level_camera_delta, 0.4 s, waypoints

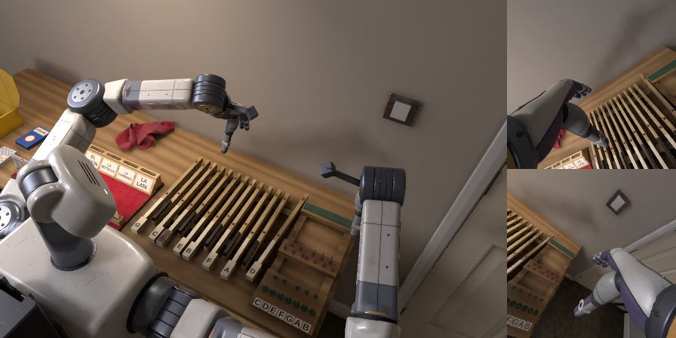R 285 674 561, 0 100 0, 46 0 89, 96, tips 15 -12 123, 21 106 124, 4 106 125, -13 107 122, -28 104 102. L -8 701 842, 0 100 0, -46 0 -89, 96, tips 15 12 123, 21 -106 124, 4 -106 125, -13 -107 122, -28 -104 102. Base. Camera 1031, 4 70 72, 100 -6 0

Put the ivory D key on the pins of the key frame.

R500500500500500500476i494500500m502437453r502434459l507436484 L500500500 B500500500
